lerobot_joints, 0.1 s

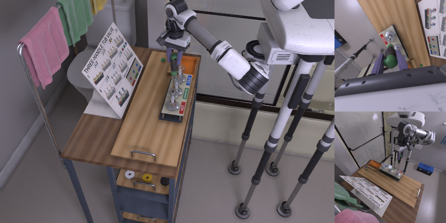R joints -74 118 59 104 54 109 -106, 615 78 333, 0 0 -100, 88 -47 0, 33. Torso joints 596. Camera 663 1103 1096, -2 -69 -72, -100 1 2
{"j1.pos": -73.6, "j2.pos": 117.5, "j3.pos": 59.3, "j4.pos": 104.0, "j5.pos": 53.9, "j6.pos": 109.2, "j7.pos": -106.3, "grip.pos": 30, "t1.pos": 595.8}

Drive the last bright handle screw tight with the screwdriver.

{"j1.pos": -73.9, "j2.pos": 118.0, "j3.pos": 59.6, "j4.pos": 103.9, "j5.pos": 53.6, "j6.pos": 108.8, "j7.pos": -109.5, "grip.pos": 25, "t1.pos": 595.7}
